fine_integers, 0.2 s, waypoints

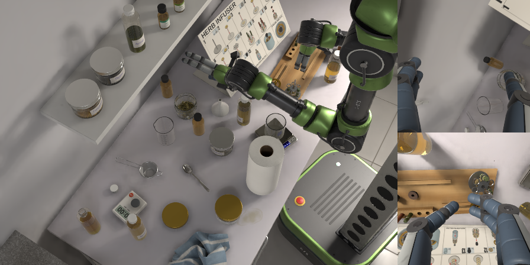R 398 -29 134, 2 10 -99, -36 93 9, 14, tips 0 -16 145, 12 15 147, -12 16 147. L 550 335 305, 92 14 -36, -27 -43 -86, 126, tips 0 75 145, 12 -74 147, -12 -74 147. Base. Camera -200 951 1588, 39 -30 -87, -68 -74 -5
39761,-2927,13392,-5626,30490,1471,1450,0,-1639,14532,1151,1488,14667,-1151,1553,14657,54996,33468,30454,-18641,10423,-11606,12610,0,7518,14543,1151,-7407,14654,-1152,-7407,14654,0,0,0

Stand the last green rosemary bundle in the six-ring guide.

43653,-7062,12032,-2548,30858,1259,1435,0,-1618,14527,1152,1462,14627,-1152,1610,14664,54978,33454,30479,-18635,10420,-11606,12610,0,7519,14543,1151,-7410,14652,-1152,-7410,14652,6,-5,-1
